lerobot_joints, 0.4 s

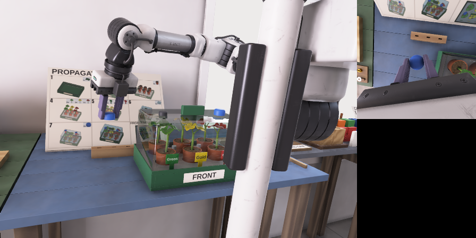R joints 0 110 -79 117 -87 89 -93, 489 406 157, 28 18 -94, 54 -84 0, 33. Torso joints 567. Base. Camera -192 327 301, 96 -17 -21, -16 -98 8
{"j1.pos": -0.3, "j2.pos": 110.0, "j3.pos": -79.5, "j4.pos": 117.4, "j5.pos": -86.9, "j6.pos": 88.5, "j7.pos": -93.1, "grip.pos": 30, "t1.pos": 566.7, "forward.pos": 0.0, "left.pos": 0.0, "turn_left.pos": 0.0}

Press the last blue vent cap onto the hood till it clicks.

{"j1.pos": 12.5, "j2.pos": 111.8, "j3.pos": -64.5, "j4.pos": 128.3, "j5.pos": -76.8, "j6.pos": 94.1, "j7.pos": -92.3, "grip.pos": 0, "t1.pos": 566.7, "forward.pos": 0.0, "left.pos": 0.0, "turn_left.pos": 0.0}
